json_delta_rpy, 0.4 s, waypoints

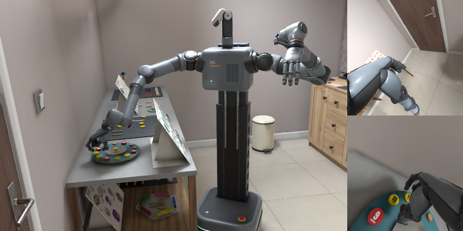R 628 -571 58, 0 -1 -100, 24 -97 1, 25, tips 17 18 107, 27 75 109, 6 44 74, -13 40 66. L 478 375 451, 0 0 -100, -100 0 0, 96, tips 17 13 122, 29 -106 123, 6 -107 125, -18 -107 121. Base. Camera 1896 459 736, -87 -39 -30, -39 92 -5

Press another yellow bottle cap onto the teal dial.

{"right": {"position": {"x": -86.0, "y": -63.2, "z": 54.8}, "rotation": {"roll": 0.6, "pitch": 0.8, "yaw": 4.8}, "thumb": {"thumb_x": 0.1, "thumb_y": -0.2, "thumb_z": 0.0}, "index": {"index_x": -0.1, "index_y": 0.2, "index_z": 0.0}, "middle": {"middle_x": 0.0, "middle_y": 0.0, "middle_z": 0.3}, "ring": {"ring_x": -0.2, "ring_y": 0.0, "ring_z": 0.1}}, "left": {"position": {"x": -1.0, "y": -0.5, "z": 0.4}, "rotation": {"roll": 0.1, "pitch": -0.1, "yaw": 0.0}}}
